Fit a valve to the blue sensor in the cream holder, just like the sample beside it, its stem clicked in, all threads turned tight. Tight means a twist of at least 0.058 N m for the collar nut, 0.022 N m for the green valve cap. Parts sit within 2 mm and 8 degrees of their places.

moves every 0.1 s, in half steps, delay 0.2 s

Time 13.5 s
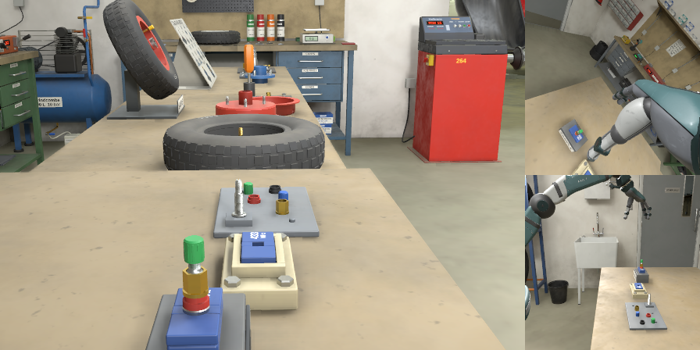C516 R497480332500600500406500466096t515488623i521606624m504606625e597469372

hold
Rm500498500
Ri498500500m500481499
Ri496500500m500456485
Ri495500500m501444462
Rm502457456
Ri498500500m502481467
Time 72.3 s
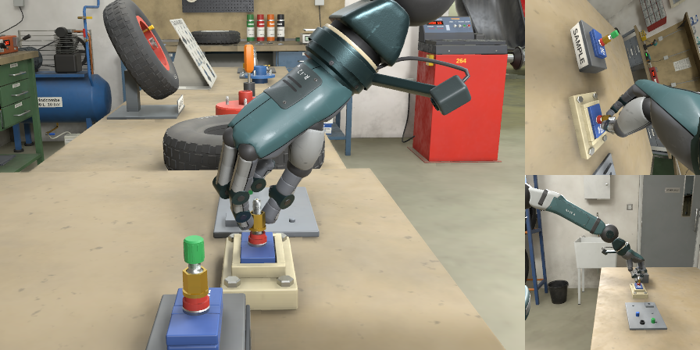C516 R498545376489597523408499460001t514535624i516558625m506544572e609461386

R500504512442580498500m500500497
R502504512442578506500m500500497
R504504510448568512500
R506506508456554516500m500500497
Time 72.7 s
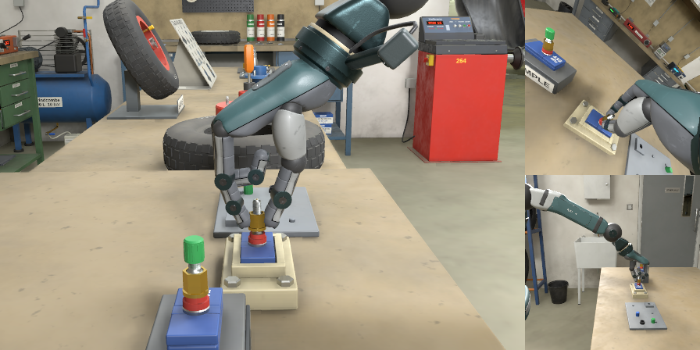C516 R498546376497599484401500517001t514535624i516558625m506544569e611460387

R504504504474530512500
hold
R500502502498502500500t503510497m500500497
hold
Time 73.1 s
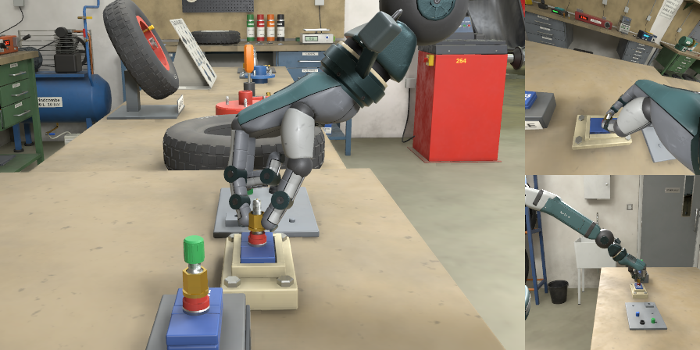C516 R498546377480590462412500547001t514535624i516558625m506544566e614459388

R500502500
Rt501508498i501493498m500501499
R498500498504496498500t500503499i500498499m500500501
R498500498508492498500t500499500i500501500
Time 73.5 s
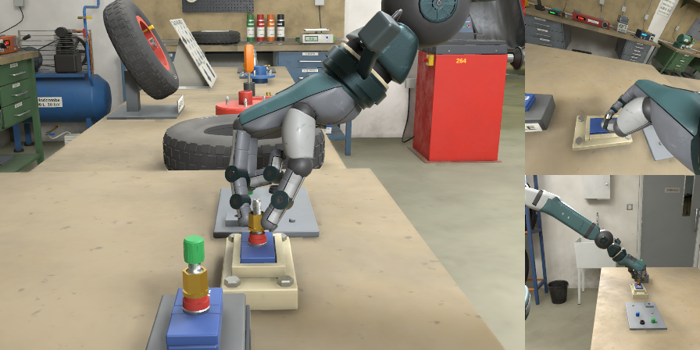C516 R498546377480590462412500547001t516535624i516558625m506544563e614459388

R498500498512488496500t500497500i500503500
R498498498518480492500t500496500i500504500
R496496494532460490500t500497500
R494496490546440488500m500500502
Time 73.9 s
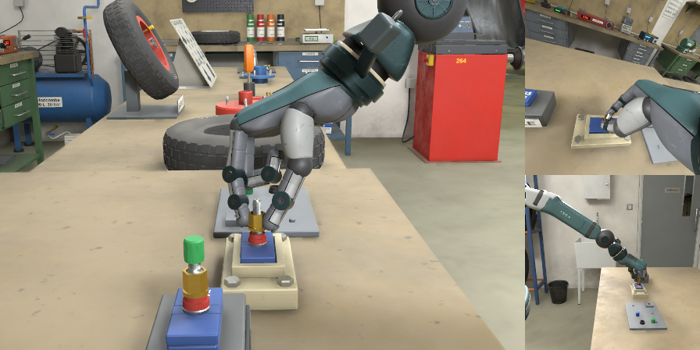C516 R498546377485593467409500541004t515533624i516560625m506544564e612460388

R496496490552430492500
R498496490554428498500m500499507
R502496488552426506500i499501500
R504498488552428512500m500500504
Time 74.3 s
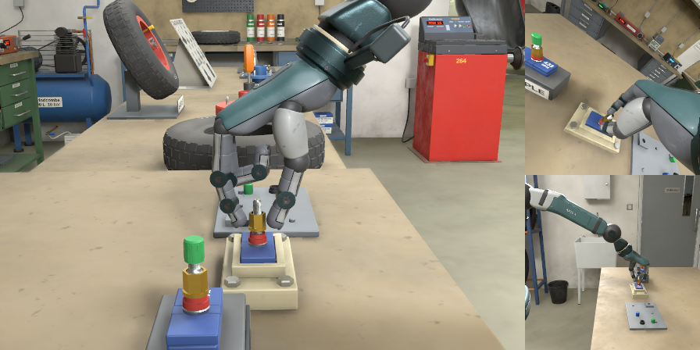C516 R498545377499600497400499499008t515530624i516563625m506544566e609461387

R506500492548434518500m500500502
R506502494542444520500m500500502
R506502494526466514500
Rm500500502
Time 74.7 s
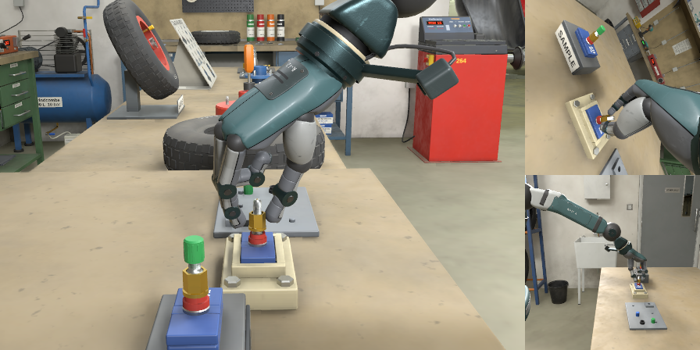C516 R498545376483594529413500451008t515530624i515564625m506543572e612460386

Rm500501502
hold
R500500500500500500500t500505500i501495500
R500500500502496502500
R500500500504494504500t500505500
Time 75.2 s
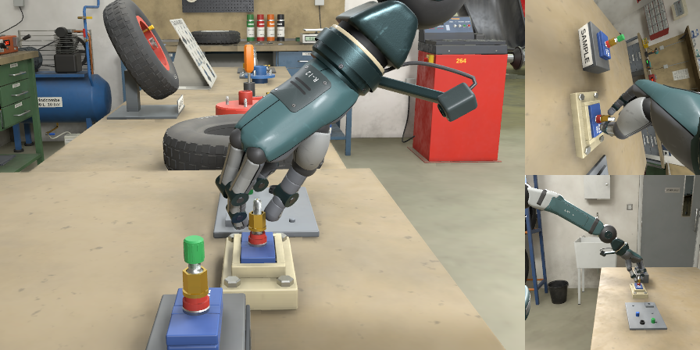C516 R498545376476591534418500443008t515530624i515564625m506544574e612460385

R500502500500498502500t500500499i500495500
R500502500494506496500t500499500i500497500
R496502502486518490500t500505499i500497499m500500499
R496502504478528486500t501510498i501494498m500500497
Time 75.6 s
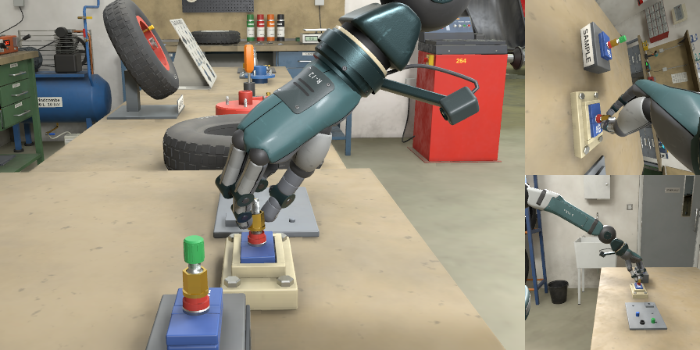C516 R498545376475590535419500442003t515533624i516559626m506544574e612460385

R494500508464546484500t501513496i501492496
R494500508452564482500m500500497
R494502510446574486500t502512497i502490497m500500497
R498502510446576492500t502511497m500500497
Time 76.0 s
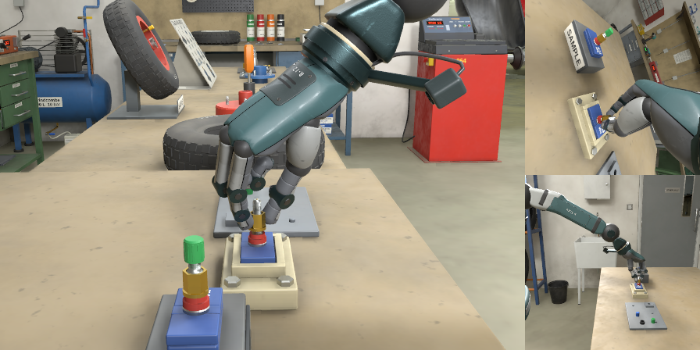C516 R498545376492598520406499465001t515535624i516558625m506544572e609461386

R502504512446574500500m500500497
R502506510446572508500
R504506510450562512500t503511497m500500497
R506506508458550514500
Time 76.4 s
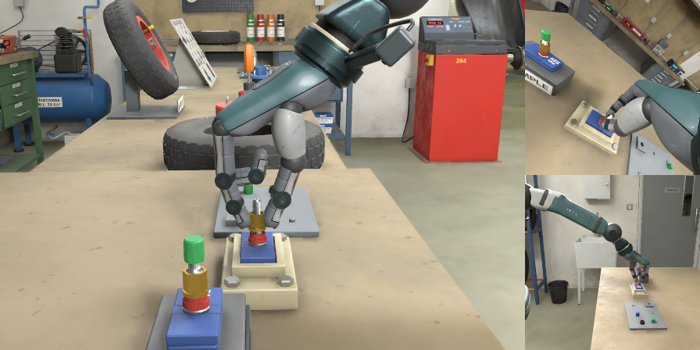C516 R498546376496598482402499519001t514535624i516558625m506544569e611460387

R504504504476528510500
R502504502m500500497
R500504500498502502500
R500502500
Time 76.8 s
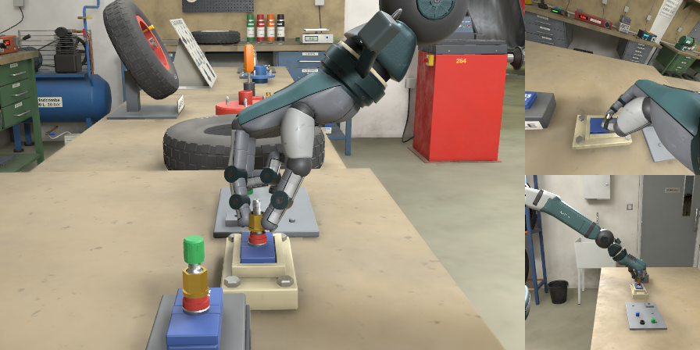C516 R498546377480591462412500547001t515535624i516558626m507544566e614459388

Rm500501498
hold
R498502500502498500500t502508498i501493498
R498502500504496498500t500503499i500497499m500499501
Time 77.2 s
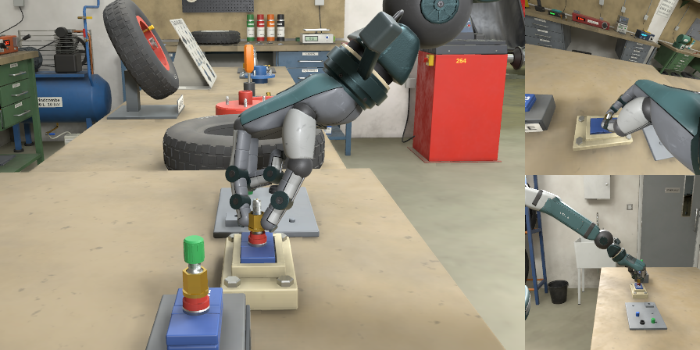C516 R498546377479590462412500548001t515535624i516558626m507545563e614459388

R498500498508492496500t500499500i500501500m500499501
R498500498512486494500t500497500i500504500
R498498496518478492500t500496500i500505500
R496496494532460490500
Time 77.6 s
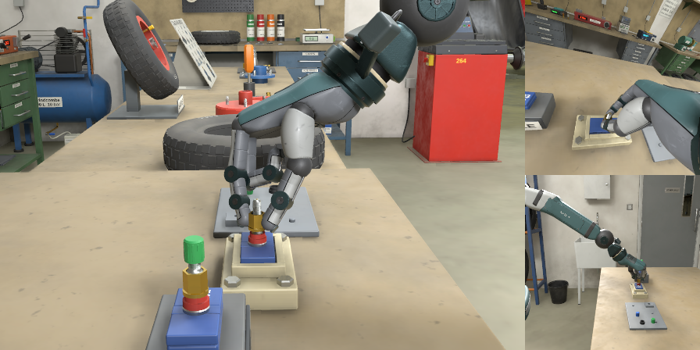C516 R498546377483592465410500544003t515534625i516559626m507544563e613459388

R494496492546442488500i499502500m500500502
R496496490554430492500m500500504
R498496488554426498500m500500505
R502496488552426506500
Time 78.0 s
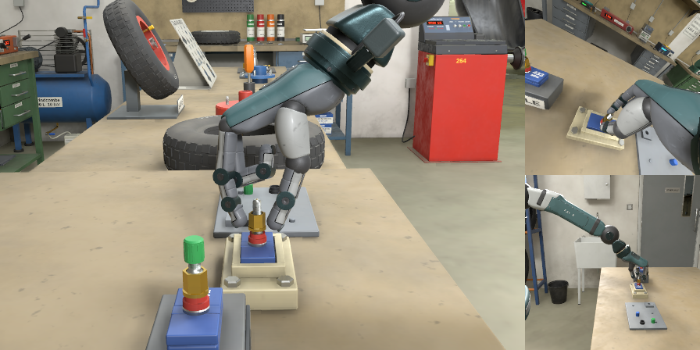C516 R498546377498599487401500513008t515530625i516563626m507544564e609461387

R504500488552428512500m500498505
R506500492548434520500m500498504
R506502492542444522500m500499504
R506502494526466514500
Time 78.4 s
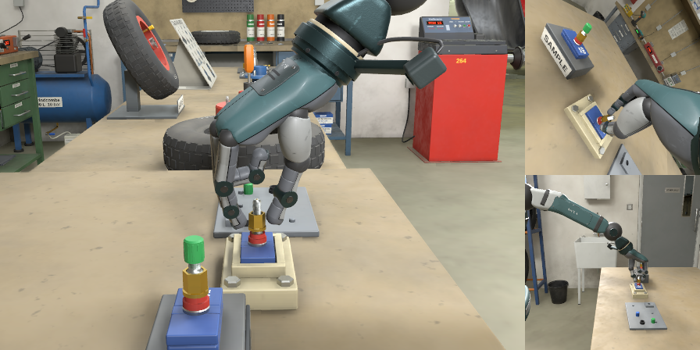C516 R498545376490597523408500461008t515530625i516563625m507543570e611460386

R502502498
Rm500501501
hold
R500500500500500500500m499501501
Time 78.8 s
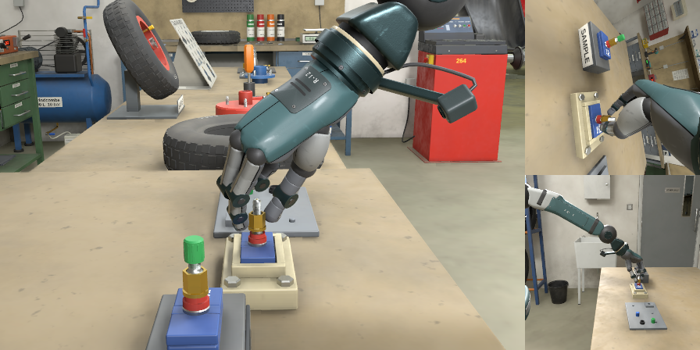C516 R498545376476591534418500443008t515530625i516563625m507543573e612460385

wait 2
R502500500508490506500t500506500i500495500
R504500498516482512500
R504500498510488508500t500506500i500494500
R500502500498502500500t500501500i500494500
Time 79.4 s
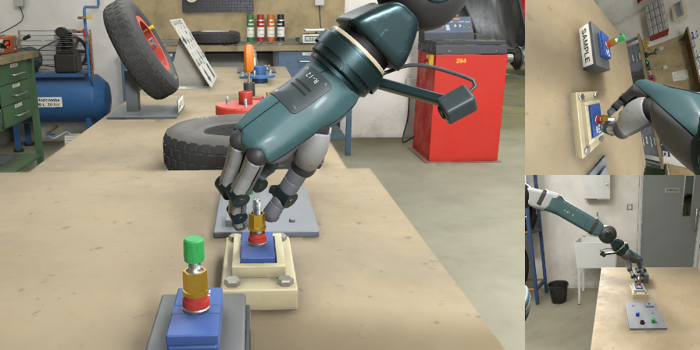C516 R498545376472589537421500439005t515532625i516561626m506544574e613459385

R496502502486516490500t501504499i501496499
R494502504476528484500t501509497i501493497m500500498
R492502506462548478500t502513496i502491496m501500497
R492500508450566476500
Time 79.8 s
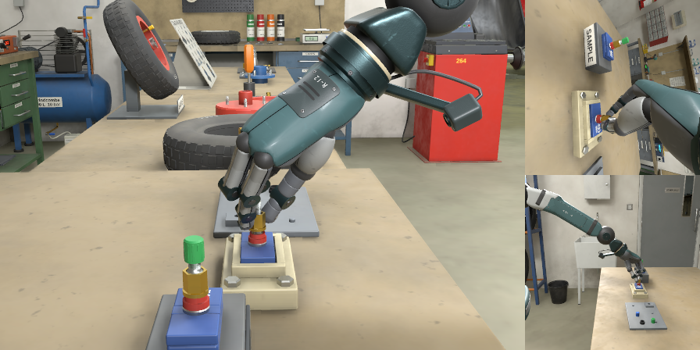C516 R498545376475591534418500442002t515534625i516558626m506544574e612460386

R494502510444576482500m500500497
R496502510442582490500m500500497
R500504512440582498500m500500497
R504506512442578506500
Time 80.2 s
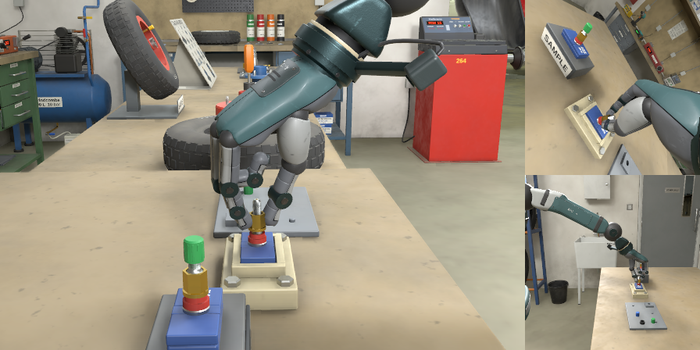C516 R498545376498600505401499487001t514535625i516558625m506544570e609461387

R506506510446568512500m500500497
R506506508454554514500
R504504506472532510500
Rm500500497
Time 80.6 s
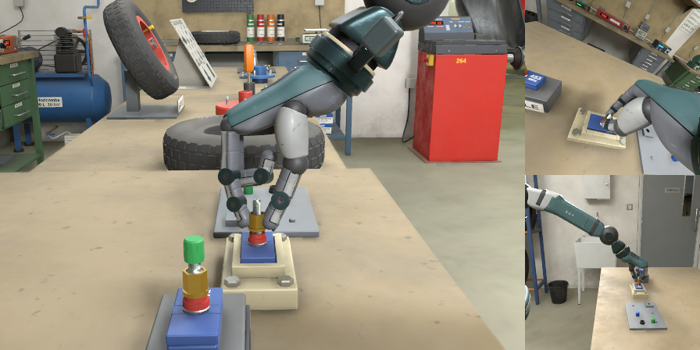C516 R498546377486594468408500539001t514535624i516558625m507544567e613459388

hold
hold
Rm500501498
hold
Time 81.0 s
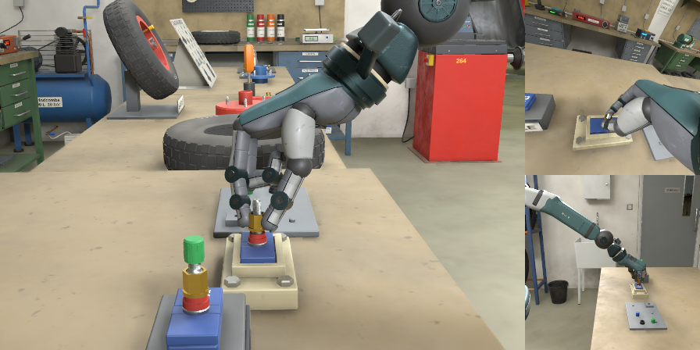C516 R498546377480590462412501547001t515535624i516558625m507544564e614459388

R498502500502498500500t501505498i500495498m500501500
R498500498504494498500t499500500i500499500m500499501
R498500498508490496500t500498500i500502500m500499501
R498498498514484494500t500496500i500504500
R496498496526470492500i500504500
